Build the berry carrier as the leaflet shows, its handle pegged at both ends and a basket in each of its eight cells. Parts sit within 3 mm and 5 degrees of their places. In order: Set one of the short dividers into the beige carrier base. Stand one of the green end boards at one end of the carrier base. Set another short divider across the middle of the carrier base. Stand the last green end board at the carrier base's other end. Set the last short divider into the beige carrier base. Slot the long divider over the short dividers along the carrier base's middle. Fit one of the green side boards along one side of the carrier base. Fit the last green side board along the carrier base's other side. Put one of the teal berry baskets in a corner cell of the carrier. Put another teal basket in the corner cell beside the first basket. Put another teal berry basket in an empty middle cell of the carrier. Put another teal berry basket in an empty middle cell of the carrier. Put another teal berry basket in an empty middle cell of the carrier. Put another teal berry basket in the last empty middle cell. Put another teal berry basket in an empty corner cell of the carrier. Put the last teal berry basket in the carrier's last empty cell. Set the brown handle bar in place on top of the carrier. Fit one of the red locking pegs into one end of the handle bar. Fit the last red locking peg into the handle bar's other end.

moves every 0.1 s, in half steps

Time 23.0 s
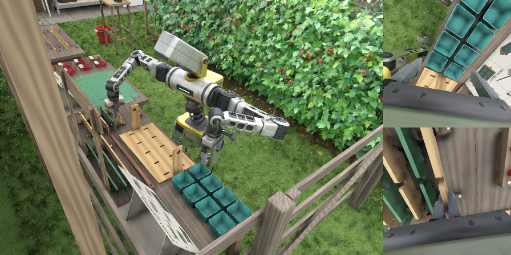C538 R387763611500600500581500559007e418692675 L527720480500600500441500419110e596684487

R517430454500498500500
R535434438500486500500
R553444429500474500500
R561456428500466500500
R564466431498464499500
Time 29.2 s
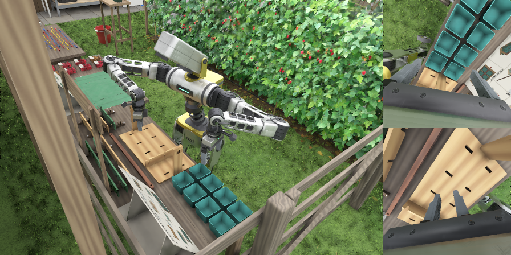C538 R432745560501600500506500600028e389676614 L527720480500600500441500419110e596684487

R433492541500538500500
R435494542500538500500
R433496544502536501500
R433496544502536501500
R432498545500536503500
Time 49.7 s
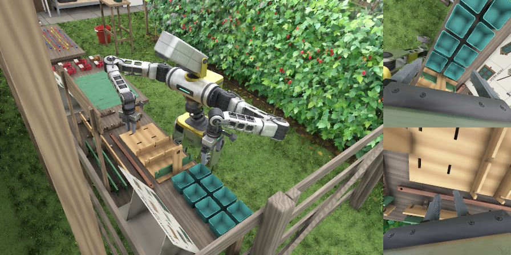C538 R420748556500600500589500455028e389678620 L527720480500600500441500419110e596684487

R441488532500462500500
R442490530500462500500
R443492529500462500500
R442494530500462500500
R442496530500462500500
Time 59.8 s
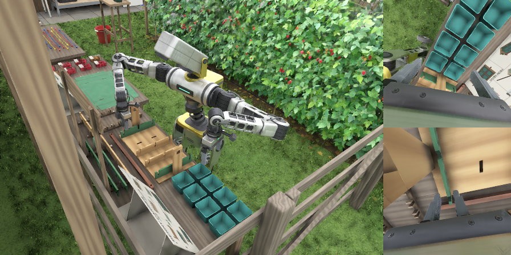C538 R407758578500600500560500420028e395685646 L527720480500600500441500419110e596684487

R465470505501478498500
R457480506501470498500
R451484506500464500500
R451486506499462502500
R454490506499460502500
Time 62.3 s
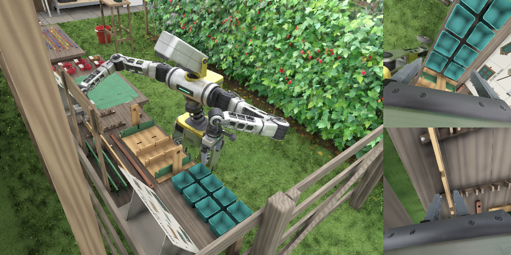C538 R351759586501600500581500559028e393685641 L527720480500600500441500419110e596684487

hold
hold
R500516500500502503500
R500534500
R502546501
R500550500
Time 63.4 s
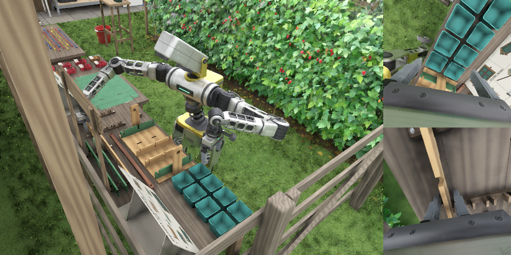C538 R351772586499600500581501558028e392688638 L527720480500600500441500419110e596684487

R500500500500500500472
hold
hold
hold
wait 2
R500480500
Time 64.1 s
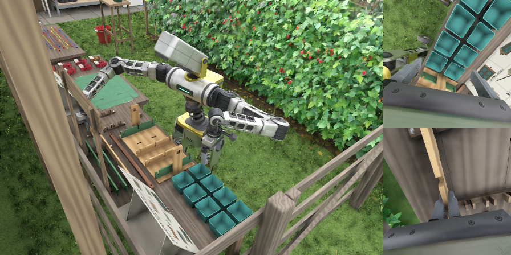C538 R351772586499600500581500558007e392688638 L527720480500600500441500419110e596684487

R501458498
R504436498e505476517 Le498500499
R513420497
R529410493500508500500
R544410487500518500500
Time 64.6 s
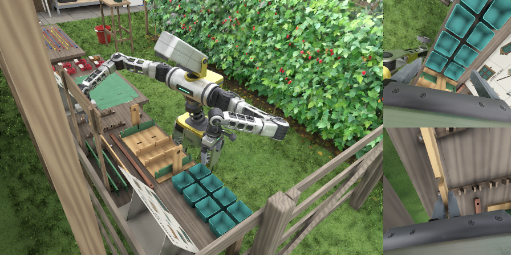C538 R354754585499600500583501556007e394683644 L527720480500600500441500419110e596684487

R555416483501528498500
R561424482501534498500
R564434482501536498500
R564442482500538500500
R564450482498538499500
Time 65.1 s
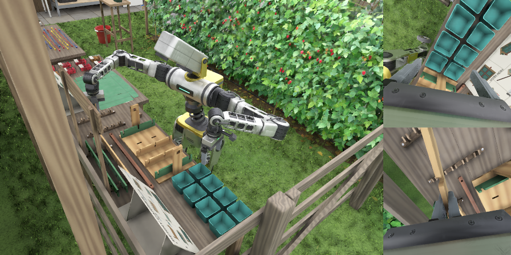C538 R371734580499600500596501528007e396680648 L527720480500600500441500419110e596684487

R564454482500538497500
R565458481501538498500
R565464481500538500500e499478492
R566468482500538500500e499476489
R568472480501538498500e494486482
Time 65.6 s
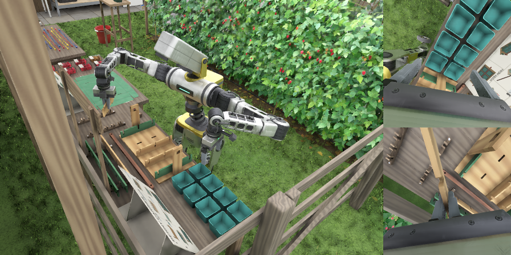C538 R389723575499600500600501492007e396676646 L527720480500600500441500419110e596684487

R569478479501538498500e492488478
R570484480500538500500e495478478
R573490480498538499500
R575498478498538499500
R573510477500538500500
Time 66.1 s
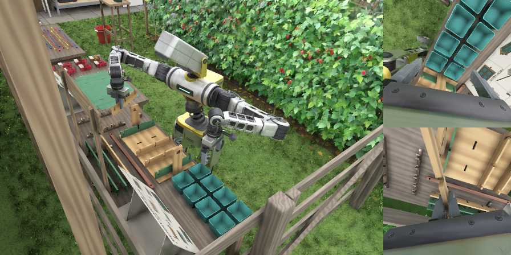C538 R409719569499600500590501457007e394671639 L527720480500600500441500419110e596684487

R573524480501538498500
R568542480500538497500
R561558482498538499500
R550576486500538500500
R537590489500536500500e491516451
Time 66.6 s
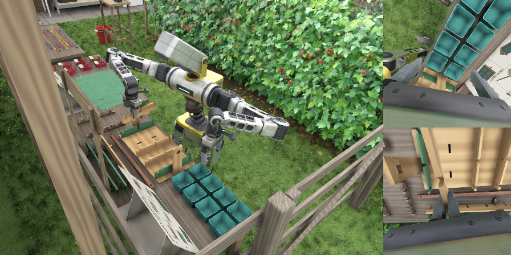C538 R426733564499600501569501428007e391670626 L527720480500600500441500419110e596684487

R523598493498524499500e492526462
R514602496498512499500e491538467
R507604498500506500500e492546465
R503596500e493544474
R500574500e497536482
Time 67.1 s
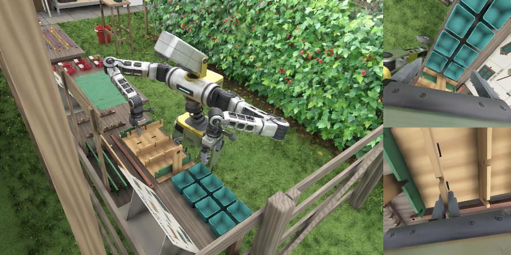C538 R430761563500600501560501420007e389680616 L527720480500600500441500419110e596684487

R499548502e499524489
R499522502
hold
R500500500
hold
R500500500
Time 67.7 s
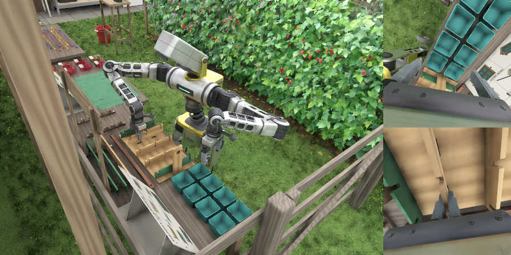C538 R430767563500600500560501420007e389684614 L527720480500600500441500419110e596683487

R500508500
R502516501500500497500
R502518501
R500516500
R500516500
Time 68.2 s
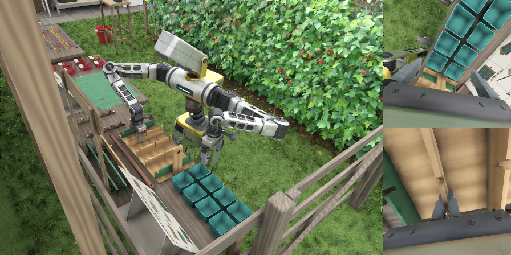C538 R430771563501600500560500420007e389686614 L527720480500600500441500419110e596683487

R500514500
R500508500
hold
hold
R500502500500500500521
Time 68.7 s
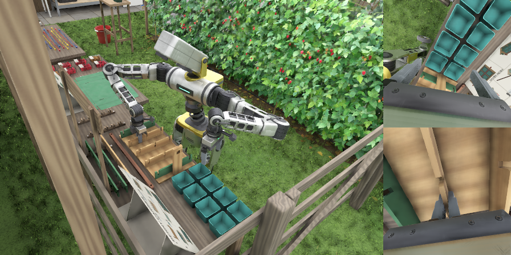C538 R430773563501600500560500420007e389687613 L527720480500600500441500419110e596683487

hold
hold
hold
hold
hold
hold
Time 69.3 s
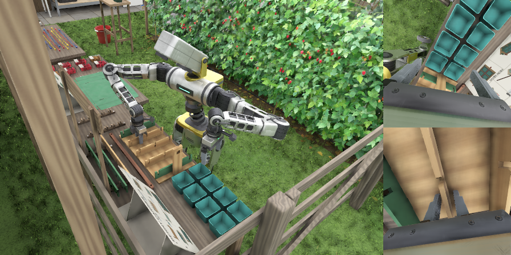C538 R430773563501600500560500420028e389687613 L527720480500600500441500419110e596683487

R500478500
R500458500
R498444496
R498440490500498500500e503462503
R494450479500488500500e504466493
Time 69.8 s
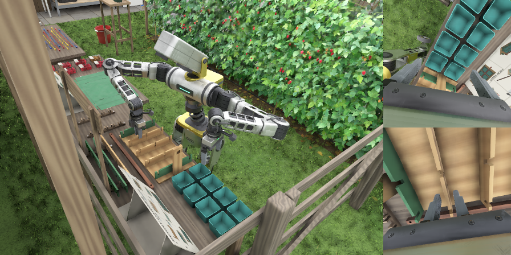C538 R430760561500600500561500421028e389681615 L527720480500600500441500419110e596683487

R492466468500476500500
R487478459500468500500
R485482455500464500500
R485486455500462500500
R486488457500462500500
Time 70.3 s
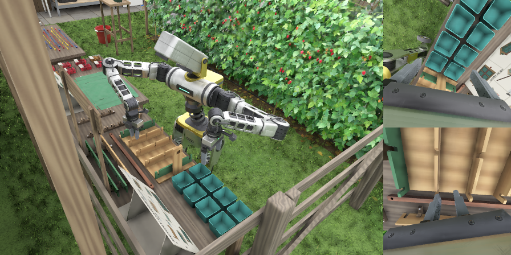C538 R426755550501600500583500445028e390677609 L527720480500600500441500419110e596684487

R487490459500462500500
R489492460500462500500
R489494460499462502500
R486494460499462502500
R488496461500462500500
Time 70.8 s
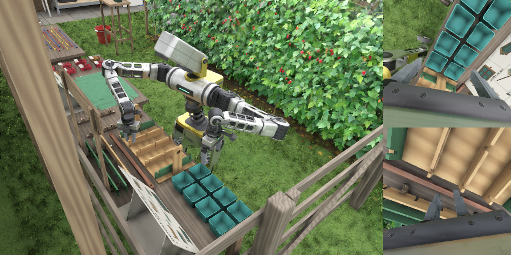C538 R422753539500600500598500478028e391676601 L527720480500600500441500419110e596684487

R488496461500462500500
R488498461500462500500e508496471
R489498460500462500500
R487500459497462500500
R486502460497462500500
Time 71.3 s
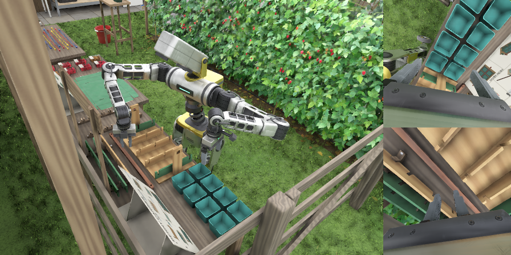C538 R419752528500600500599500515028e393677593 L527720480500600500441500419110e596684487

R487500459500462500500
R489502457500462500500
R487506456500462500500
R484508453499464502500
R485512455499466502500
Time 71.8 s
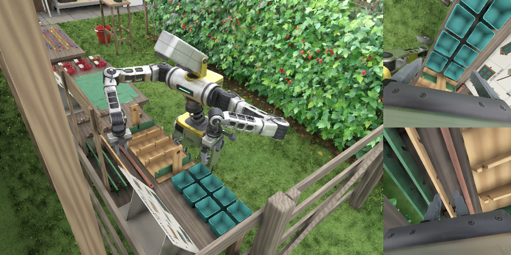C538 R415754515500600500588500548028e396680583 L527720480500600500441500419110e596684487

R489518460500470500500
R491522470498482499500
R494524482498492499500
R496516492
hold
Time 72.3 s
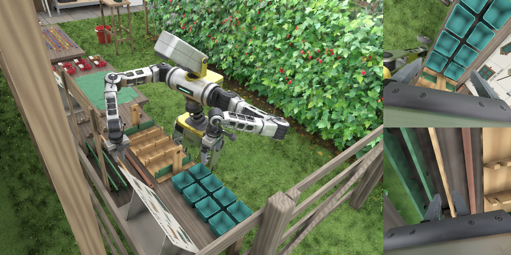C538 R413759510501600500581499559028e399684578 L527720480500600500441500419110e596684487

hold
hold
R499514502500500503500
R500532503
R502546501
R502550501
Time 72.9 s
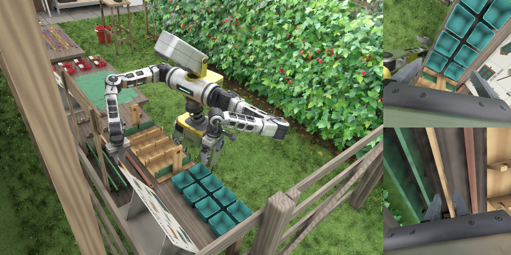C538 R413765510499600500581500559028e400687577 L527720480500600500441500419110e596684487

R500544500
R500534500
R500518500
hold
hold
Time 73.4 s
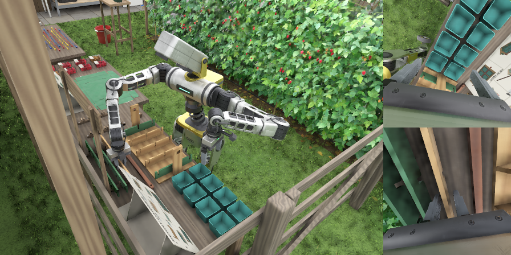C538 R413772510499600500581501559028e401691576 L527720480500600500441500419110e596684487

R500500500500500500472
hold
hold
hold
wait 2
R500482500
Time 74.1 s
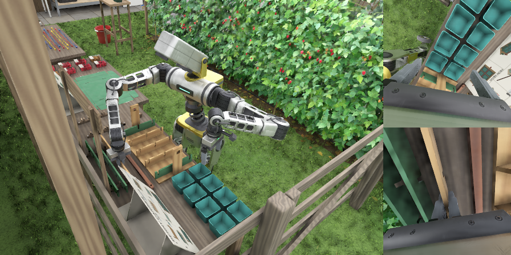C538 R413772510499600500581501559008e401691576 L527720480500600500441500419110e596684487

R502464501
R506450502
R515448510
R538448523e492460516
R562456538e493460515
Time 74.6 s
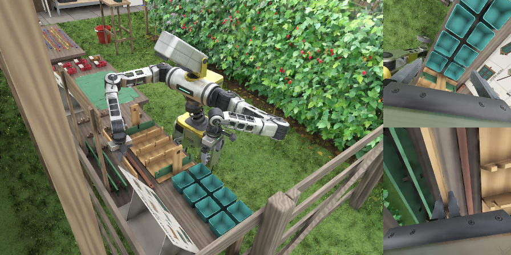C538 R418760512499600500581501559008e399683579 L527720480500600500441500419110e596684487

R576466546
R580474550501498498500
R584484553
R585490551
R582498549
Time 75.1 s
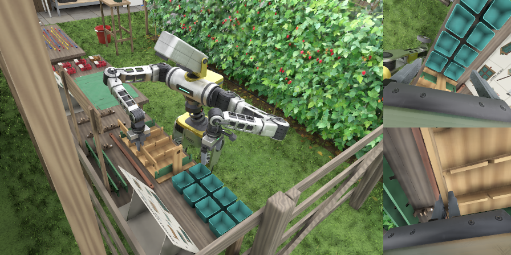C538 R440754526500600500581500559008e398678581 L527720480500600500441500419110e596684487

R573508544
R552518532e510504482
R527522517e510502485
R511514506e502504494
hold
